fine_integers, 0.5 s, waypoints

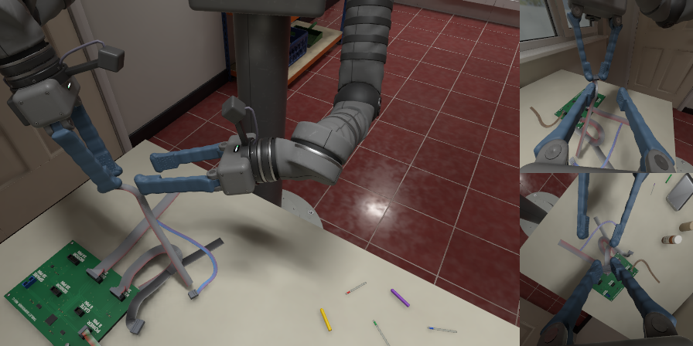R 593 -130 219, 6 26 -96, 88 44 18, 16. L 563 -73 206, 9 -97 -22, -98 -5 -18, 44. Camera 913 159 593, -69 -13 -71, -17 98 -1
59258,-13047,21874,-15718,-25952,-3991,1640,56283,-7260,20552,13454,-14787,12698,4400

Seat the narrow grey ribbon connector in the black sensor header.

56690,-14175,22573,-18245,-23511,-3696,1369,56409,-8950,20173,13448,-14787,12739,4400
